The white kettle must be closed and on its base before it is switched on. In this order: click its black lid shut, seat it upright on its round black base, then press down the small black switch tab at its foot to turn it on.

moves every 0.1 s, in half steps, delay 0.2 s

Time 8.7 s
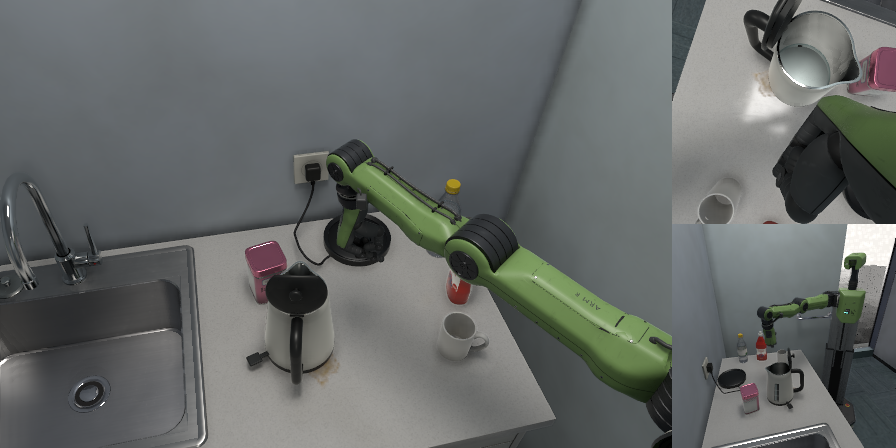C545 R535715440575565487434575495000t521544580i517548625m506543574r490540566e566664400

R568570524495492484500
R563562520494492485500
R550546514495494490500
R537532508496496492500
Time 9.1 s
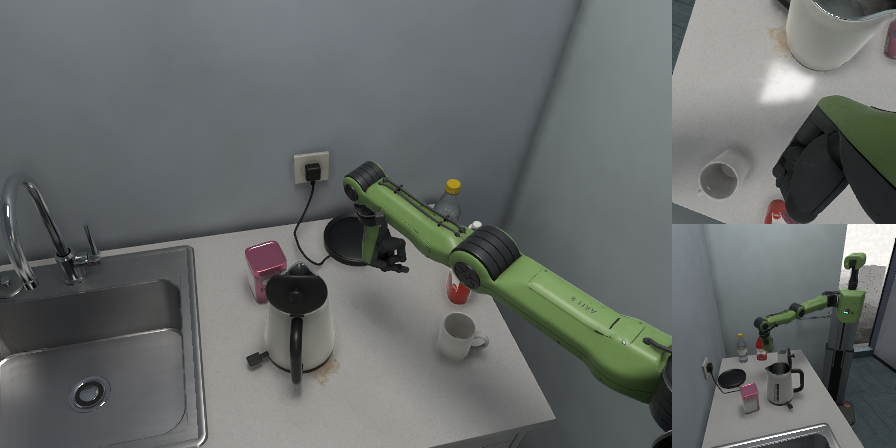C545 R549730445582556489443581488000t521544580i517548625m506543574r490540566e570674403

R520516504
hold
hold
hold
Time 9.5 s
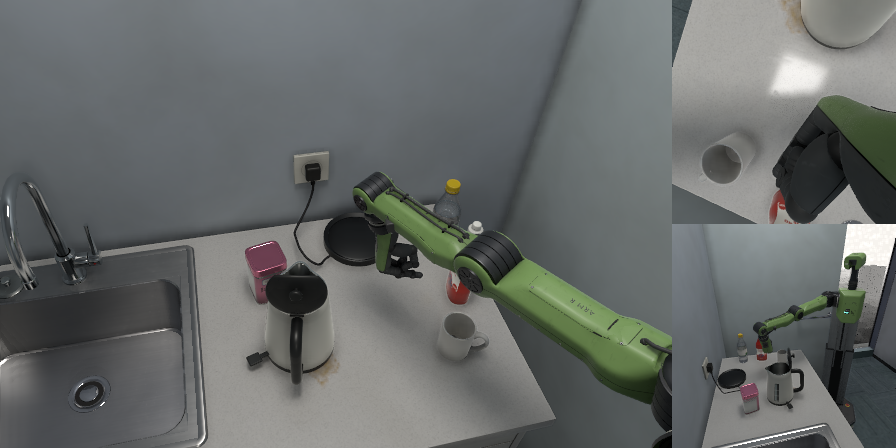C545 R555734446584553489446583485000t521544580i517548625m506543574r490540566e572677404

hold
R480490498505500504500
R457478496512502508500
R434466495521506513500
R424458494526508517500
R418452492527508519500
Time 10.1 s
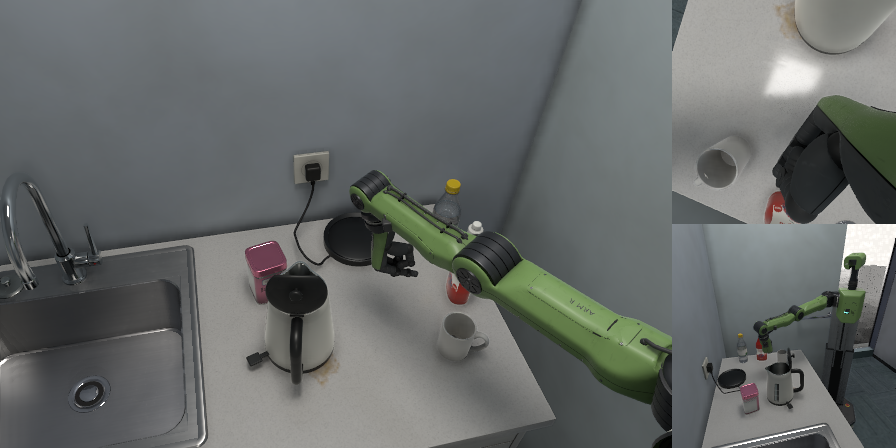C545 R549731446582556492443582490000t521544580i517548625m506543574r490540566e570677402

R418448492529510522500
R423448490530510524500
R430450488527510526500
R434450483527508528500
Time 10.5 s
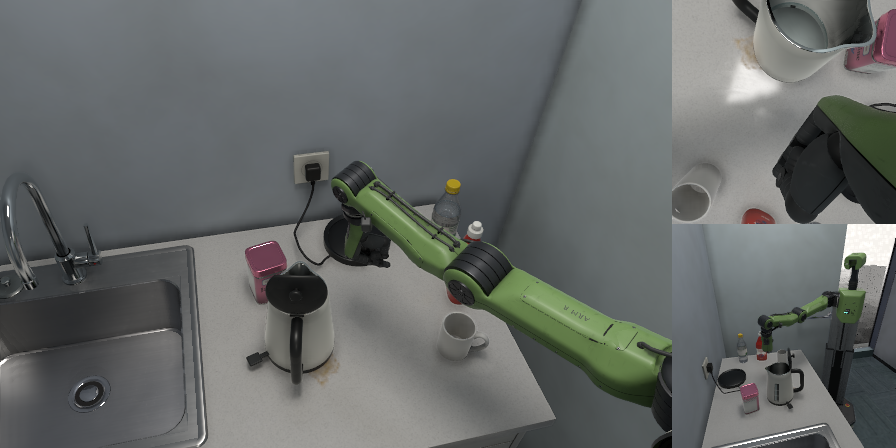C545 R532722445572569499432572510000t521544580i517548625m506543574r490540566e566680398

R439448480526508530500
R445452474524508529500
R452452474522508530500
R457452469521508532500
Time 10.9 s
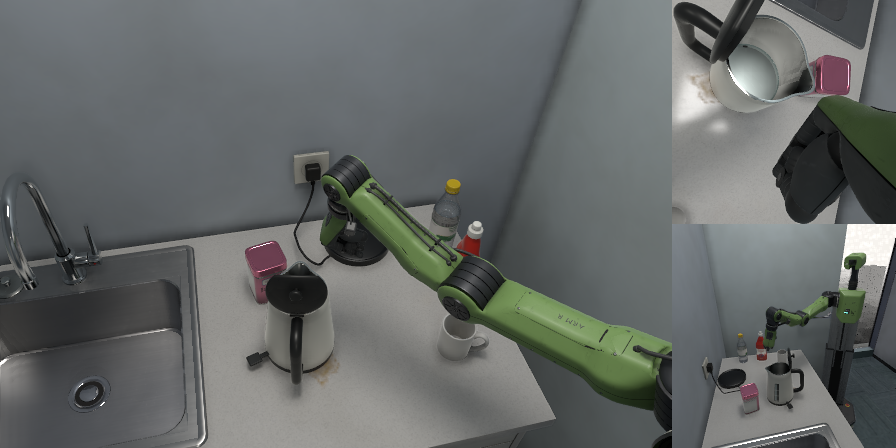C545 R518712442558581510420554527000t521544580i517548625m506543574r490540566e564686395

R462454467521506532500
R469456460519504533500
R472456457518504535500
R477458455516504535500
